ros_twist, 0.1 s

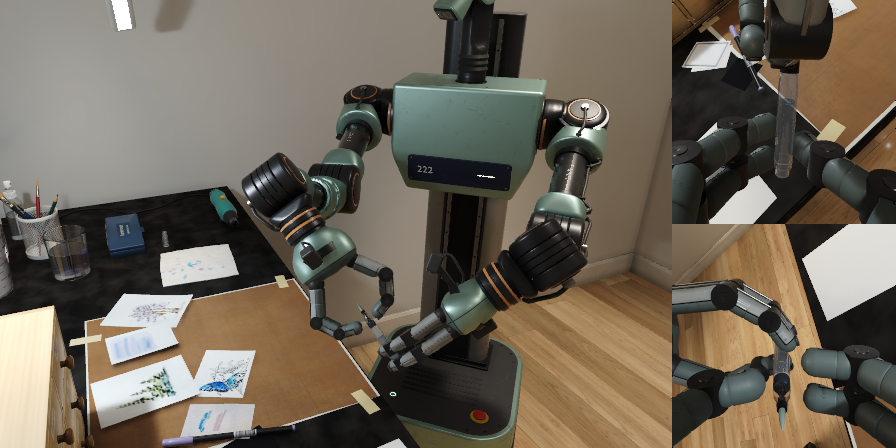R 724 -10 139, 20 68 -70, 45 -70 -55, 20, tips 0 -19 129, 12 18 131, -12 18 130. L 726 27 107, 29 -72 -63, -93 -7 -35, 7, tips 0 12 145, 12 -12 147, -12 -12 147. Camera 1315 173 568, -85 -33 -41, -37 93 0

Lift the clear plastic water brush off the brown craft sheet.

right_twist: {linear: {x: 0.004, y: -0.005, z: -0.007}, angular: {x: 0.34, y: 1.18, z: -1.25}}
right_gripper: {position: 0.020}
right_thumb: {thumb_x: 0.000, thumb_y: 0.000, thumb_z: 0.000}
right_index: {index_x: 0.000, index_y: 0.000, index_z: 0.000}
right_middle: {middle_x: 0.000, middle_y: 0.000, middle_z: 0.000}
left_twist: {linear: {x: -0.003, y: -0.001, z: -0.002}, angular: {x: 0.00, y: 0.00, z: 0.00}}
left_gripper: {position: 0.000}
left_thumb: {thumb_x: 0.000, thumb_y: 0.000, thumb_z: 0.000}
left_index: {index_x: 0.000, index_y: 0.000, index_z: 0.000}
left_middle: {middle_x: 0.000, middle_y: 0.000, middle_z: 0.000}
